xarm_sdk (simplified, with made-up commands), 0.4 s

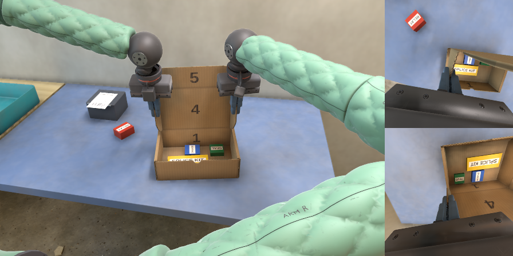R 742 -322 982, 17 7 -98, -44 90 -1, 2. L 663 -100 982, 17 4 -98, 23 -97 0, 2. Camera -33 -470 1466, 77 28 -57, 32 -95 -3
right.set_servo_cartesian([742.1, -322.3, 981.7, -179.6, 10.5, -153.9])
right.set_gripper_position(17)
left.set_servo_cartesian([662.9, -100.2, 981.8, -179.9, -10.1, 13.5])
left.set_gripper_position(17)

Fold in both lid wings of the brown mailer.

right.set_servo_cartesian([715.9, -323.8, 965.4, -181.2, 24.6, -163.2])
right.set_gripper_position(0)
left.set_servo_cartesian([642.2, -116.9, 965.1, -180.5, -24.7, 22.4])
left.set_gripper_position(0)
